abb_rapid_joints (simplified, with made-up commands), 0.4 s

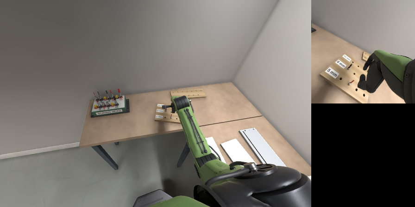R joints 15 15 97 -73 22, 574 -283 128, 7 -3 -100, 93 -35 8, 7, tips 18 31 106, 18 63 108, 7 43 74, -10 40 66. Torso joints 823. Base. Head -17 49. Camera 124 -23 755, 63 -20 -75, -30 -96 0
MoveAbsJ [14.9,14.7,97.0,-73.0,21.7], v10, fine, tool0;
g_MoveTo 7.3;
Set_thumb [17.5,31.0,105.9];
Set_index [18.0,63.1,107.7];
Set_middle [6.5,43.5,73.7];
Set_ring [-9.9,40.4,65.8];
Set_torso [822.7];
Set_base [0.0,0.0,0.0];
Set_head [-17.2,48.7];

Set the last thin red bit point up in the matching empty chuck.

MoveAbsJ [12.6,13.3,85.4,-58.6,19.9], v200, fine, tool0;
g_MoveTo 7.4;
Set_thumb [17.5,30.9,105.9];
Set_index [18.6,63.0,107.6];
Set_middle [6.5,43.6,73.8];
Set_ring [-9.9,40.4,65.9];
Set_head [-17.0,48.7];
